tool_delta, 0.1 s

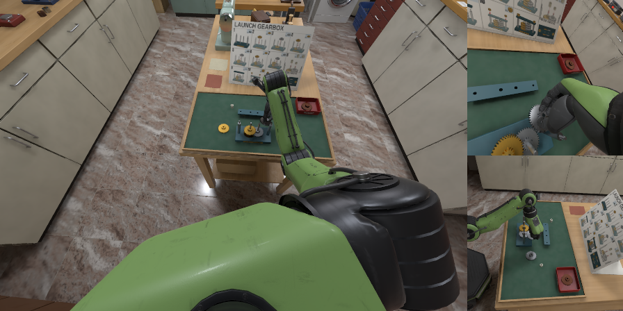R 158 578 488, -25 94 -22, 74 33 58, 11, tips 15 34 124, 24 60 125, 6 60 125, -10 43 56. Base. Camera 670, 0 89 45, 100 0 0

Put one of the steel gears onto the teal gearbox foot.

R502492484492500482489t501513496i499494498m500494497r500500500 B500500500
